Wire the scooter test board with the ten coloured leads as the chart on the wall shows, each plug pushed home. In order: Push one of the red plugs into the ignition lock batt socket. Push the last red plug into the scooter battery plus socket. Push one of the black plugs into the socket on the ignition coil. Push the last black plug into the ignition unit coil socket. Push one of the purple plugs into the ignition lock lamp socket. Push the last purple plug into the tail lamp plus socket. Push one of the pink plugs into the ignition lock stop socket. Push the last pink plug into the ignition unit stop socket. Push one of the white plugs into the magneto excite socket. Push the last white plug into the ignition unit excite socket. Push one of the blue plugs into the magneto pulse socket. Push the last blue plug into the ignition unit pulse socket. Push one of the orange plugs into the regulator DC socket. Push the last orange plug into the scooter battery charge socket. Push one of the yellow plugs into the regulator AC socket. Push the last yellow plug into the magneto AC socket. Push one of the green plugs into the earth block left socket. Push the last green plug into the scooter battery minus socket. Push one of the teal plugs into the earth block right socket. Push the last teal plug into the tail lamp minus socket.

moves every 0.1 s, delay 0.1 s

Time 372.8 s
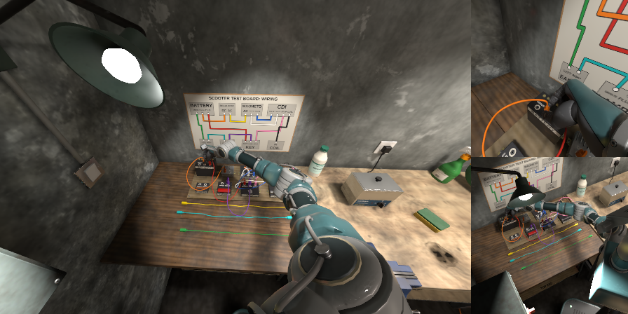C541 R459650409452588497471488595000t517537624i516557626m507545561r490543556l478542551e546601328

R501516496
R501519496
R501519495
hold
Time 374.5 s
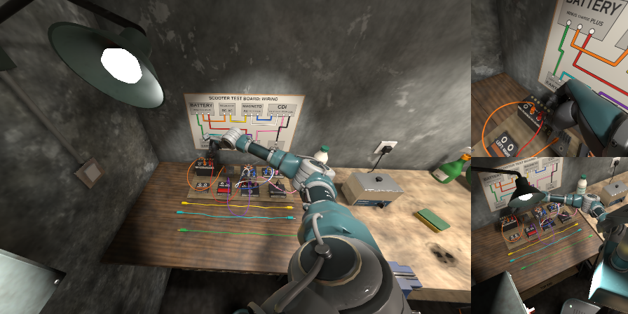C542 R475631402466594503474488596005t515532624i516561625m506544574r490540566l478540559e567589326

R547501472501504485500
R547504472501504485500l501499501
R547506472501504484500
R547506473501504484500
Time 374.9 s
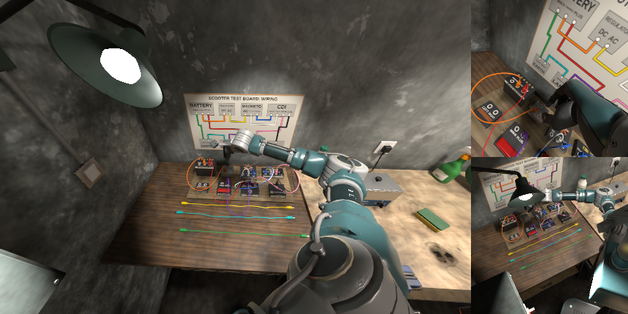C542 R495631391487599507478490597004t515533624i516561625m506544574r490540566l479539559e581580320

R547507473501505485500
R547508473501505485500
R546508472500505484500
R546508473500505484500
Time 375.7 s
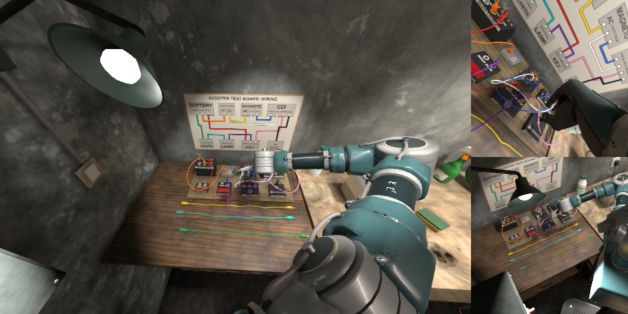C542 R536638369532594508489496599004t515533624i516561625m506544574r490540566l479539560e595557311

R543520476499505485500
R539528478500506484500
R533538482500506484500
R525545485499505485500
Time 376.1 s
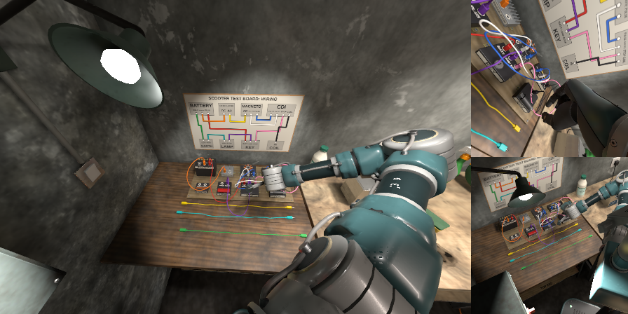C541 R553646361550586504495498600004t515533624i516561625m506544574r490540566l479539560e595556310

R519546489499505486500
R514544491500505488500
R511537492500504490500e489535503
R508529493500502493500e490526502
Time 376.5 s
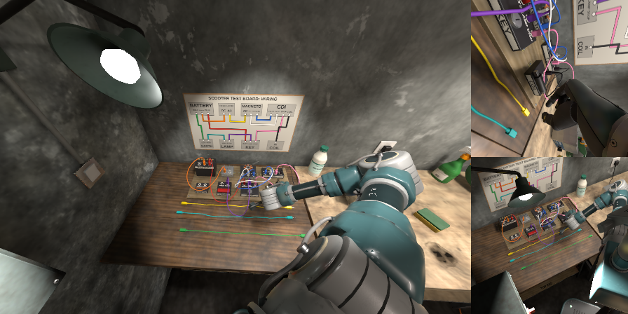C542 R563664355567575499502500600004t515533624i516561625m506544574r490540566l479539560e592574312

R504515497500501496500
hold
R500499499
hold
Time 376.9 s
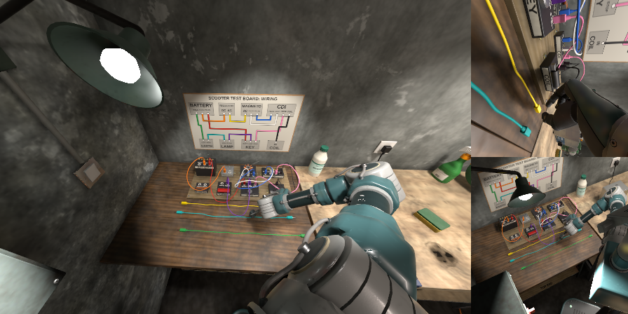C542 R566672354572570497504500600004t515533624i516561625m506544574r490540566l479539560e589581313

hold
hold
R500500500
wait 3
R501507499
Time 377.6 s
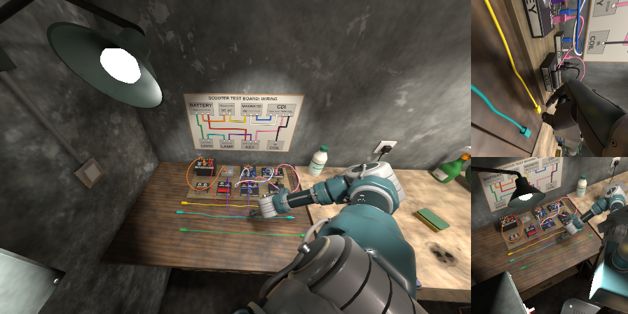C541 R566672354572570497504500600004t515533624i516561625m506544574r490540566l479539560e589581313

R503514499500501500500
R503514498
R501510498
hold
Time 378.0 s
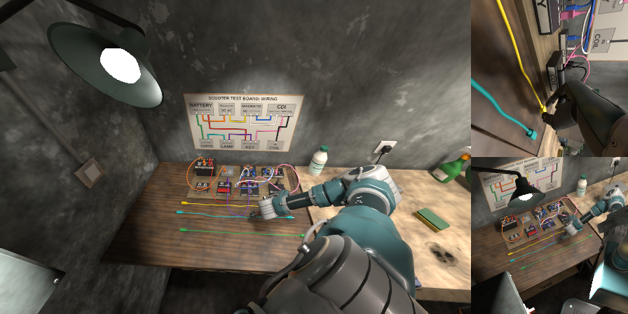C542 R567677354572570496505500600004t515533624i516561625m506544574r490540566l479539560e588584312

hold
hold
Rt500504500i500495500
hold
Rt500504500i500497500
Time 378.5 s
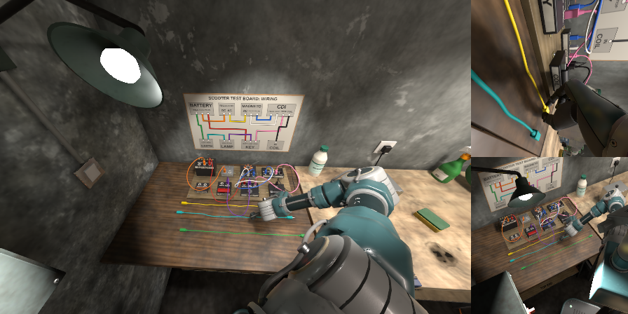C541 R567678354572570496505500600003t515534624i516560626m506544574r490540566l479539560e588585312

Rt501511497i502489496m500500499r500500499l500500499
Rt503523490i505477489m500500497r500500497l500500497
Rt504532484i506468483l501500497
Ri506470483m500500497r500500497
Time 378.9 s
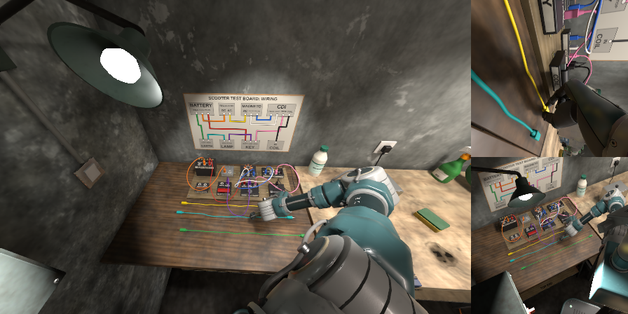C541 R567678354572570496505500600000t515536624i516557625m506544573r490540564l479539558e588585312

Rt504532485i506469484m500500497r500500497l501501497
Rt505531485i506469483m500500497r500500497
Rm500500497r500500497l500500498
R499494498500502500500m500500497r500500497l500500498
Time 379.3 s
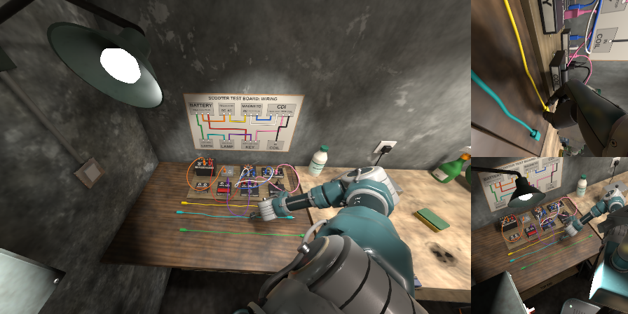C541 R567678354572570496505500600000t514537624i516557625m506544569r490540561l479540555e588585312

R499484498500504501500
R498475497501507504500m500500497r500501497l500501498
R498469496502512506500
R497467494502516508500m500500497l500501499
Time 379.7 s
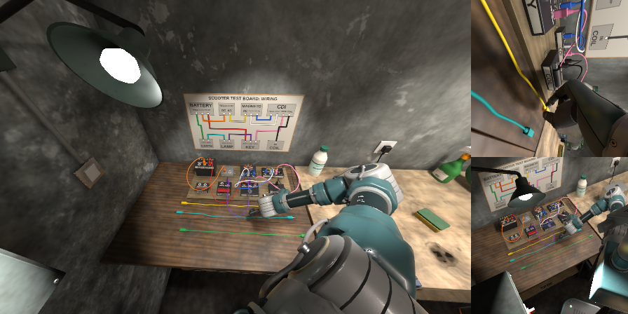C542 R566671353568573491513500599000t514537624i516557625m506544566r491541558l479540552e590579313

R496466493502517508500t506531485m500501498r499501499l500501499
R495467490502517508500
R493468487503517508500
R491470484503518509500r500502499l500501500
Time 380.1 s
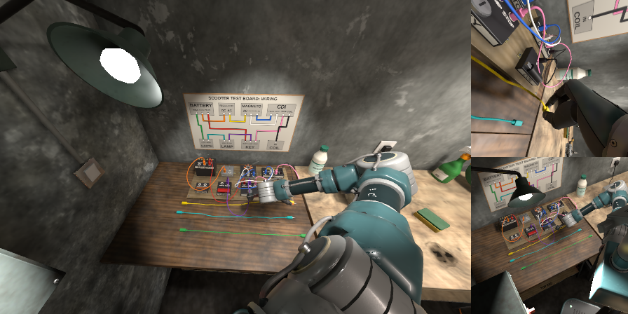C542 R564659350557579480534499594000t514537624i516557625m506545563r490541556l478541551e592571313

R489472481504517508500
R487475478505517508500
R485477475505517508500
R483480471505517508500
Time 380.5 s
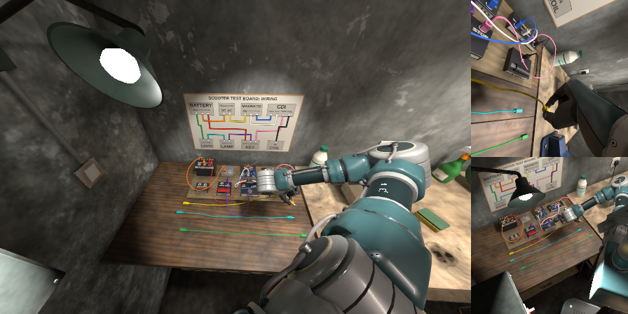C541 R558646342538588473560499580000t514537624i516557625m506545563r490543556l478542551e594562312

R481483468506516507500
R479487466507516507500
R477490464508516507500
R480493468508513506500
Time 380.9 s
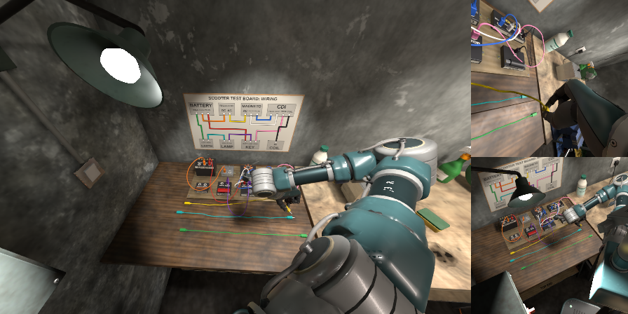C541 R549639329522594475577499564000t514537624i516557625m506545563r490543556l478542551e594563312

R486497476506509504500
R489499483503506503500t507531485
R490500485503504503500
R490500485503504503500
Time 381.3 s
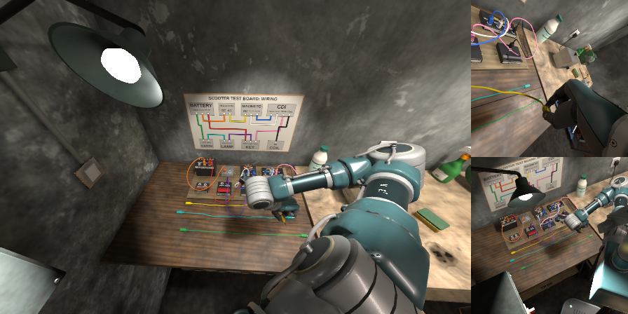C541 R543638320514597480584499554000t514537624i516557625m506545563r490543556l478542551e593566313

R490500484503505502500e494503506
R489500487503505502500e491499509
R487499493504504502500e489495512
R485500497504504502500e486497513
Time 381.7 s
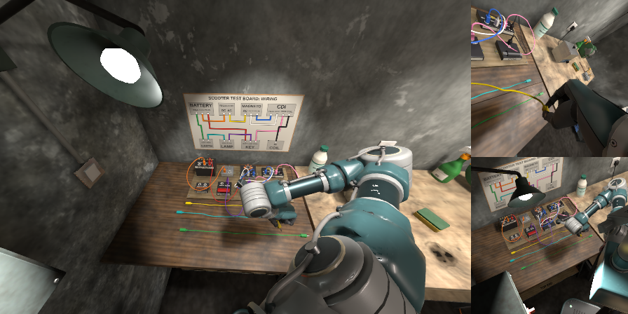C541 R539638315510598484587499549000t515537624i516557625m506545563r490543556l478542551e590569316

R484500500504504502500e488499512
R485499500504504502500e489500510
R486499499504504502500e488501509
R484499506505504503500e488499509
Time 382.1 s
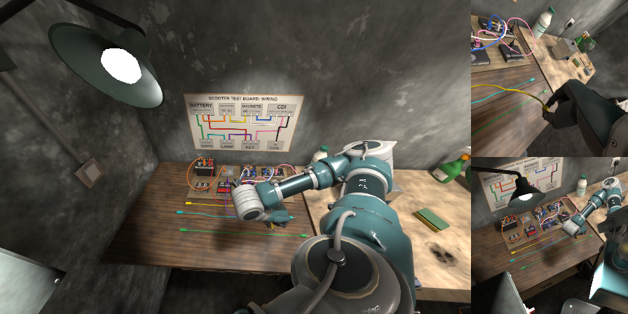C541 R533638315506599490590499544000t515537624i516557625m506545563r490543556l478542551e583570321

R481499525509504504500e489498508
R480499541512504505500
R482500547513503506500
R483499548514501506500
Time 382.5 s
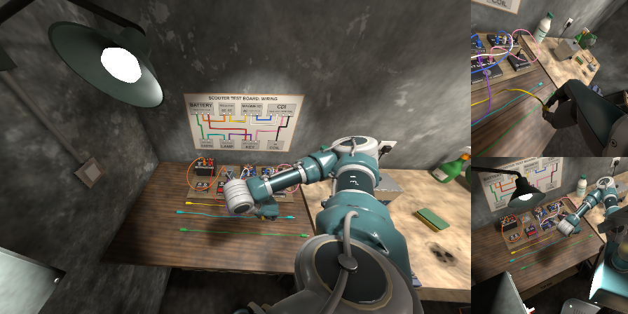C541 R525638326501600501592499538000t515537624i516557625m506545563r490543556l478542551e578569325

R483499549514498505500
R483499549514495505500
R483499549514493506500
R484499549514491506500
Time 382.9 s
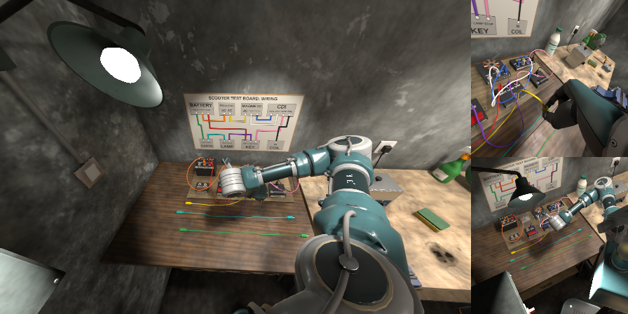C542 R518638348493598520592499539000t515537624i516557625m506545563r490543556l478542551e576570327

R485499549513489507500e501497499
R485499548513487507500e502495499
R485499546513486507500
R486501545512485507500
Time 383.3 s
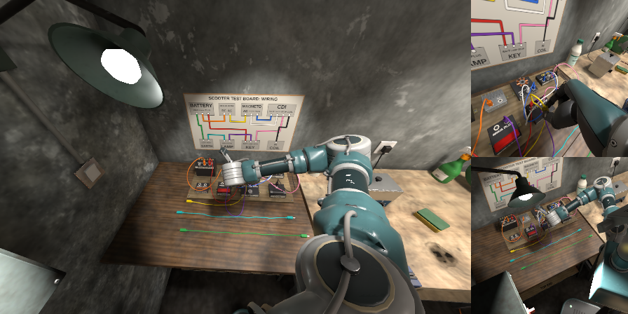C542 R509638372477590537584498554000t515537624i516557625m506545563r490543556l478542551e575569327

R487503544511485508500
R489507541510484508500
R490514538509484508500
R492522533508484509500
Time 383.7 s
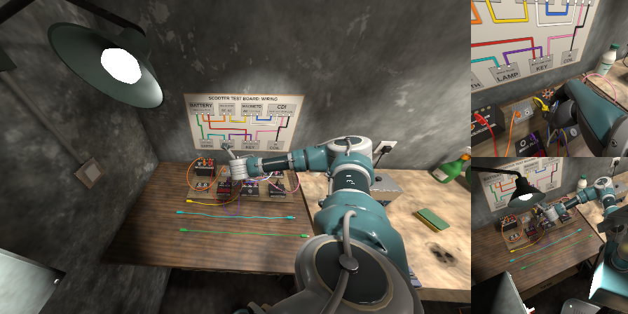C542 R504640389461582543572498569000t515537624i516557625m506545563r490543556l478542551e576570326

R494530525508484509500
R497535516506487507500
R498534507503493504500
R499526502e493519499
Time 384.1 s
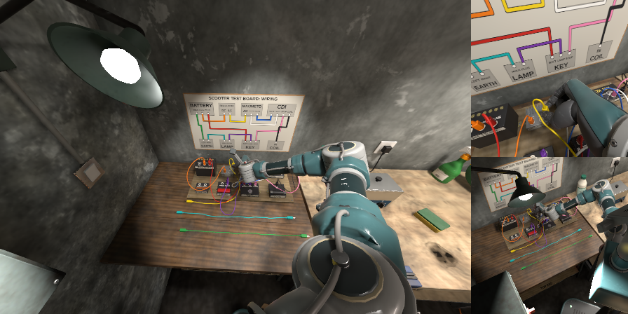C542 R500652401443572541556498583000t515537624i516557625m506545563r490543556l478542551e575575326

R499513499
hold
hold
hold
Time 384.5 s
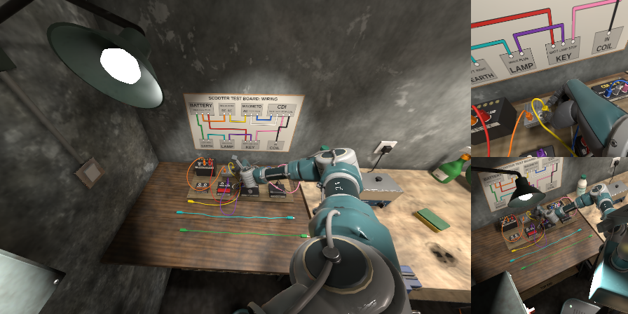C542 R500659402441570540555498584000t515537624i516557625m506545563r490543556l478542551e573580326

R493501505499499500500
R487503510497499500500e488510504
R487506510496500500500t507532484i506470484
R491509506497501500500
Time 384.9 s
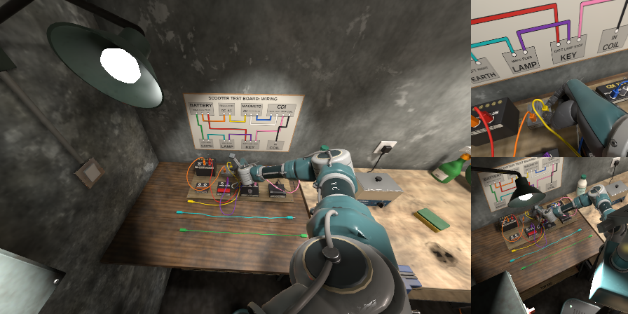C542 R496660405441572537554501584000t515537624i516557625m506545563r490543556l478542551e569583327

R496508503498500500500t504532485i506468483
R499507499
R501506498e499509497
R500507498e498511497
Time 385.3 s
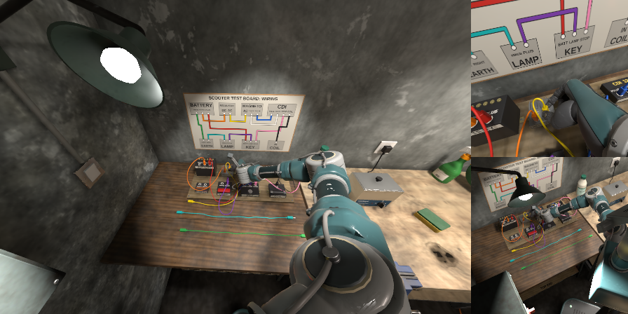C542 R495663406441572535554503584000t515537624i516557625m506545563r490543556l478542551e567584327

hold
hold
hold
R499505498
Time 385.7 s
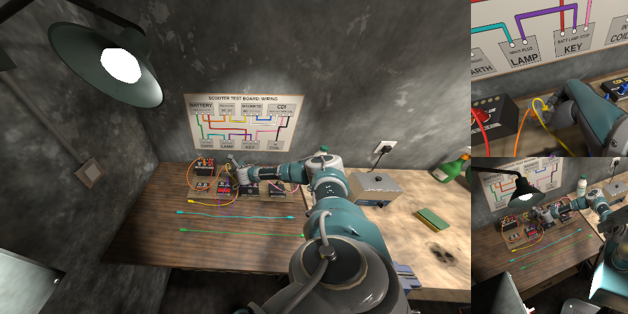C542 R495665407441572536554503584000t515537624i516557625m506545563r490543556l478542551e567587327

R498509498
R498511497e496512497
R497513496e496514496
R496515496e495514496
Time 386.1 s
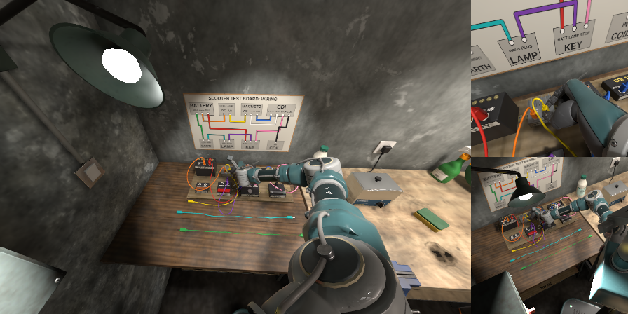C541 R495667407441572536554502584000t515537624i517557625m506545563r490543556l478542551e566590327

R496515497e495513497
R496515497
hold
hold
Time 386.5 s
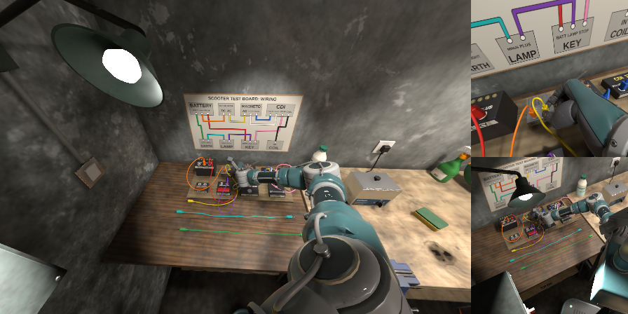C541 R495668408441571537555502584000t516537624i517557625m506545563r490543556l478542551e566592327

R498506498499500499500
R501497498500500500500t502524490i504475488m500500502r500499502l500499501e507502495
R505489495t500508497i501490496m500500504r500499503l501498505
R509479492500499500500t500497500i499502499m500499506r500498508
R510462490501498500500t500496501i499503500m500499508r500499505
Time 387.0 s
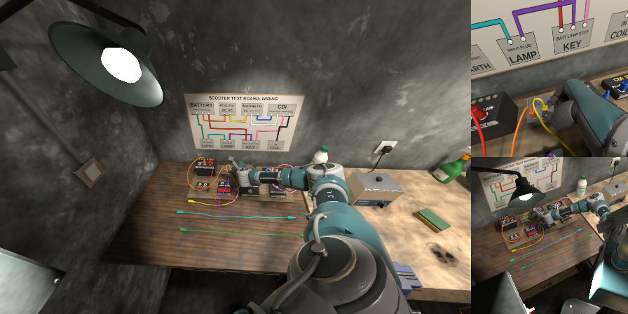C542 R496666405441572536554502584000t515537624i516559626m506545566r490542559l478540554e571590322

R508449489501497500500t500496501m500499506l500499502
R502447491500495499500m500499504r500500502l500500502
R494447493499493498500t500499500m500500502l500500502
R484452488499493498500r500500502l500500502
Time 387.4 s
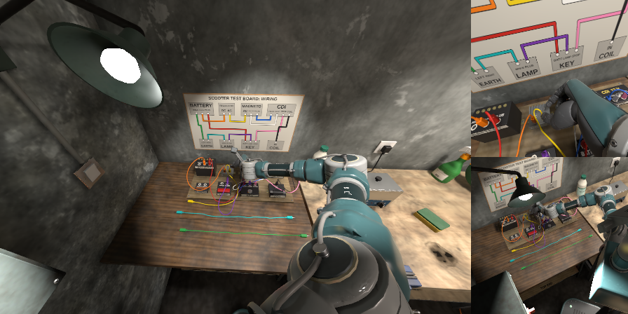C541 R498645402440572534550501587005t515532625i515561626m506543573r490541564l478540557e579578322

R475460479499493498500r500500502
R466476471500493498500r500499501e496496504
R460490467500493498500r500499501l501500501e489503507
R457504465499492499500e484511508
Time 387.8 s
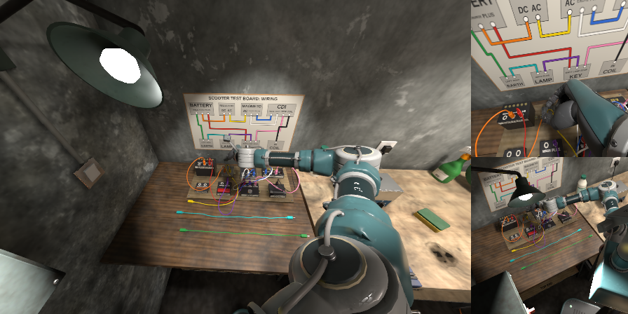C542 R487632393439574527541501591005t515533625i515561626m506544574r490540566l478540559e578576324

R458512465499492499500e481516508
R460519466500493498500e478521507
R462523468500493498500e476522506
R464530470500493498500e476521505
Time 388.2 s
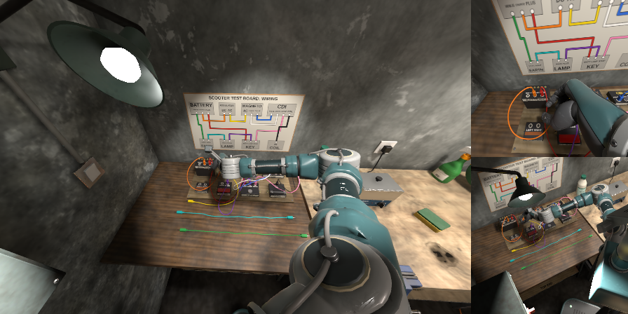C542 R469637379438576519531501595005t515533625i515561626m506544574r490540566l479540560e569584327

R467535473500493499500
R471540476500493499500
R475543479500493498500
R479542482500493498500
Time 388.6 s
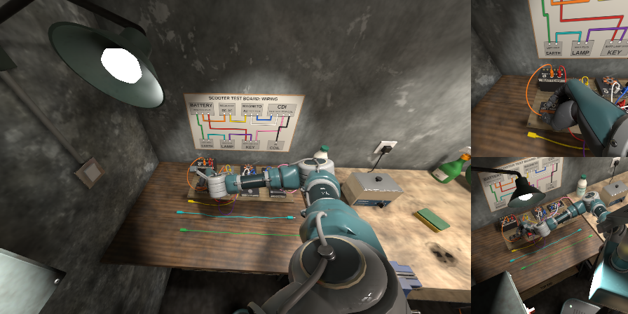C542 R456653368438578513520500598005t515532625i515561626m506544574r490540566l479540560e559595327

R483539485500494499500
R487534488500495499500e485516496
R490526491501497499500e487511497
R494513495
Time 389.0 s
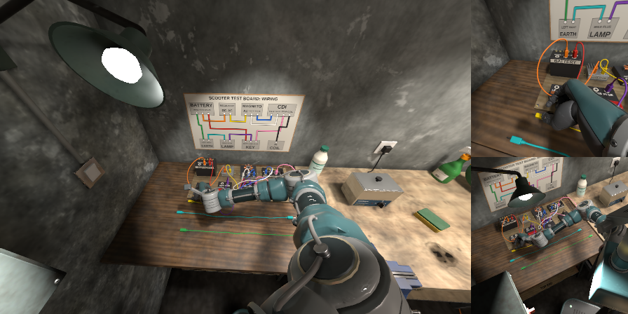C542 R449669362439579507512500599005t515532625i515561626m506544574r490540566l479540560e552602325

R498505496
R500499499500500500500
hold
R500499499
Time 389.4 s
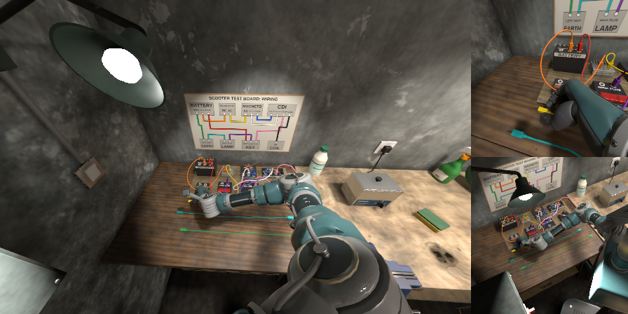C542 R448672362439579507512500599005t515532625i515561626m506544574r490540566l479540560e551603325

R500500499
R497503501500501500500
R493507503
R493509502500501500500
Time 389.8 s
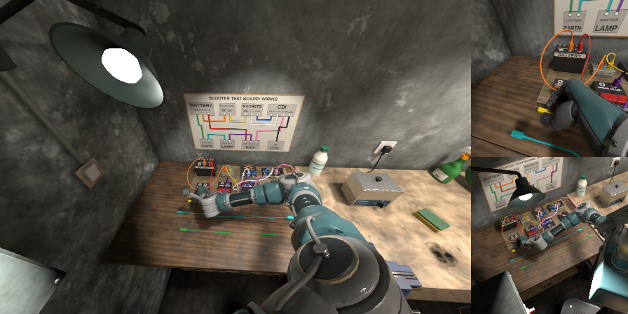C542 R447673362439579508512500599005t515532625i515561626m506544574r490540566l479540560e549604325

R497508500500501500500
R499506496
R499504494
R499503494
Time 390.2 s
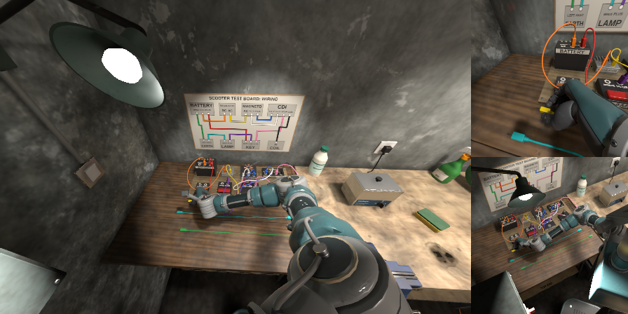C542 R446676363439579508513500599005t515532625i515561626m506544574r490540566l479540560e548606324

R500504495i500499500
R500504496
R500504497
hold
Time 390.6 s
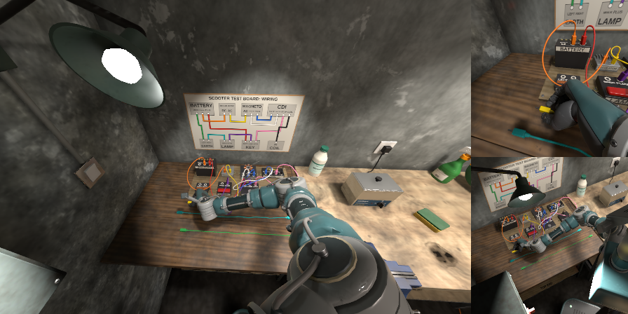C542 R446678361439579508513500599005t515533625i515561626m506544574r490540566l479540560e547607323

R500500499
hold
hold
R500498499
Rt500501500
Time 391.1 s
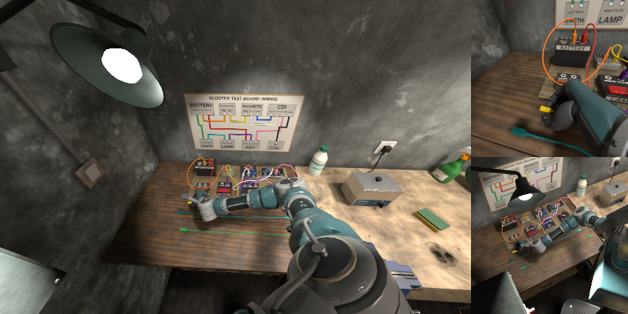C542 R446678361439579508513500599005t515532625i515561626m506544574r490540566l479540560e547607323

hold
R500498499
hold
Rt500499500
hold
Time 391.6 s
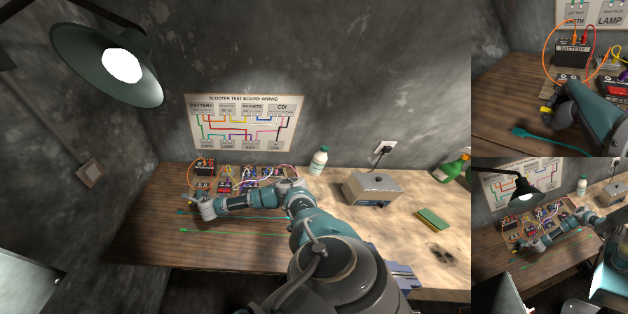C542 R446677361439579508513500599004t515533625i515561626m506544574r490540566l479540560e548607323

hold
Rt500504500i501496500
Rt500506500i501494500
Rt500506500i501494500
Rt500507498i501493498
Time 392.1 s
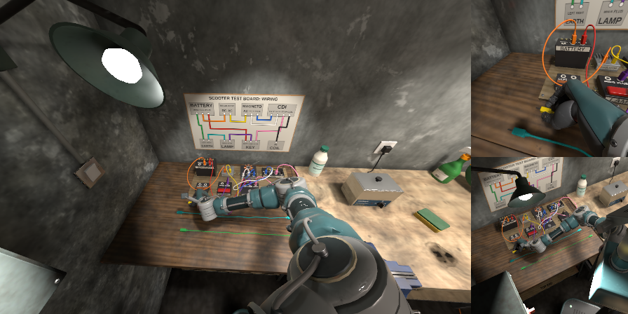C542 R446677361439579508513500599002t515534625i516559626m506544574r490540566l479540560e548607323

Rt502516494i503484493m500500497r500500497l500500498
Rt502525489i504476488
Rt503525489i504475488m500500497r500500497l500500497
Rt503526489i503474488m500500497r500500497
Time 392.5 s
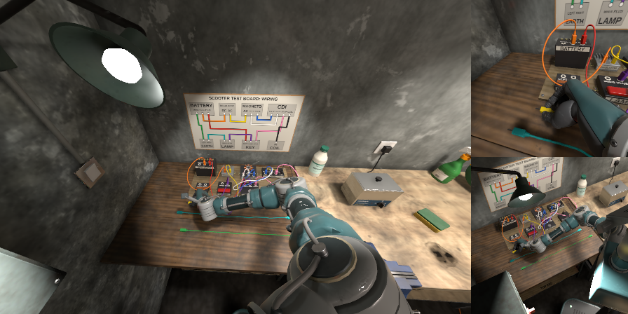C542 R446677361439579508513500599000t515536625i517557626m506544572r490540564l479540558e548607323

Rm500500497r500500497l501501498
Rt504526489i504474488m500500497r500500497l501501498
R500497499500500499500m500500497r500500497l500501498
R501489499500500497500
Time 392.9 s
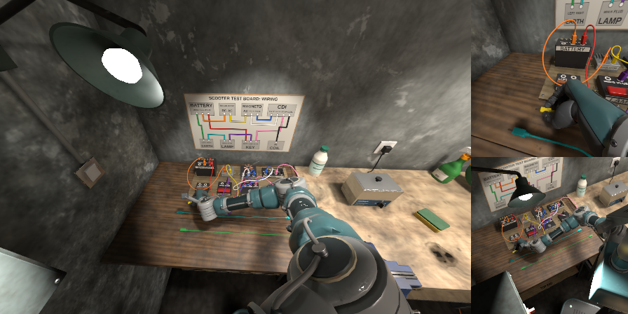C541 R446677361439579508513500599000t514536624i517557626m506544568r490540561l479540555e548607323

R501478500500499495500t506526489i505475488m500500497r500501497l500500498e502484510
R502467502499497490500t505519493i503482493m500500497l500501498
R504462504499495485500t504513496i502488496m500500497
R508462506499494482500t504514495i502487495m500501498r499501499l500501498
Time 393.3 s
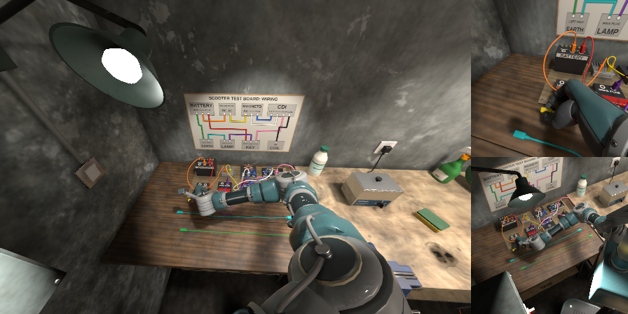C542 R447667362448585506511500599000t514536624i516557626m507544564r491541557l478541552e548598329

R513465508499493481500
R519470512500494481500t504517494i503484494r499502499e502471512
R523476515501494481500t503515495i502487495
R526480516501494482500t502513496i502488496
